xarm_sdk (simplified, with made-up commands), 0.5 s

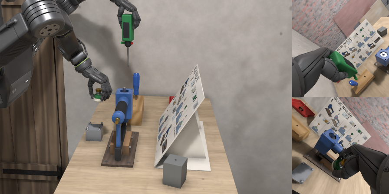R 414 10 1000, 0 -1 -100, 100 1 0, 31, tips 13 14 105, 18 58 106, 4 59 105, -11 52 102, -23 53 92. L 486 267 1216, 0 -5 -100, -99 17 0, 36, tips 13 -17 104, 18 -65 106, 3 -66 105, -10 -59 102, -23 -61 92. Base. Camera 661 -1251 1463, -6 94 -34, 100 7 2
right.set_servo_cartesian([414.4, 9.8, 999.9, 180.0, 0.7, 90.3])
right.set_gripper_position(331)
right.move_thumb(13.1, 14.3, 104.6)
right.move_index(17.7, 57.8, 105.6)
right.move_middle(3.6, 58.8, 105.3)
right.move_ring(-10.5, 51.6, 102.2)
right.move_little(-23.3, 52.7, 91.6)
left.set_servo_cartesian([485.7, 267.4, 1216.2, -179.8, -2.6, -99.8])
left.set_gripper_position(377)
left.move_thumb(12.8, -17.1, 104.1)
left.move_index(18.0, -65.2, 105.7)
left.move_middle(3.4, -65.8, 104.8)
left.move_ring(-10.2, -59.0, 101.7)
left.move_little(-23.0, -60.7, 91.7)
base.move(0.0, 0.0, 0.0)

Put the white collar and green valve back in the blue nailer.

right.set_servo_cartesian([488.0, 75.4, 1047.5, 180.0, 0.6, 90.4])
right.set_gripper_position(177)
right.move_thumb(14.7, 32.9, 100.6)
right.move_index(17.1, 47.3, 103.0)
right.move_middle(4.1, 51.8, 103.1)
right.move_ring(-10.6, 51.6, 102.3)
right.move_little(-23.3, 52.7, 91.7)
left.set_servo_cartesian([485.4, 267.6, 1217.3, -179.7, -2.6, -99.8])
left.set_gripper_position(223)
left.move_thumb(16.9, -55.2, 87.9)
left.move_index(17.2, -41.1, 99.4)
left.move_middle(3.7, -50.7, 99.9)
left.move_ring(-10.3, -57.0, 102.0)
left.move_little(-22.9, -60.6, 91.7)
base.move(0.2, 0.0, 0.0)
